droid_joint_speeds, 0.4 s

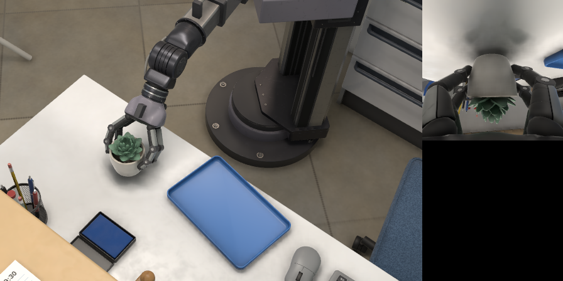R joints -53 92 71 0 -44 -90, 548 652 52, 44 57 -69, -80 61 0, 65, tips 19 -42 146, 18 39 146, -18 43 146, -18 -45 146. Torso joints 633. Camera 538 1494 1315, -12 -56 -82, -99 14 5

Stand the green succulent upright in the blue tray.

[0.00, 0.001, 0.001, 0.00, 0.00, 0.00, 0.61, 0.000, 0.000, 0.000, 0.000, 0.000, 0.000, 0.000, 0.000, 0.000, 0.000, 0.000, 0.000, 0.073]
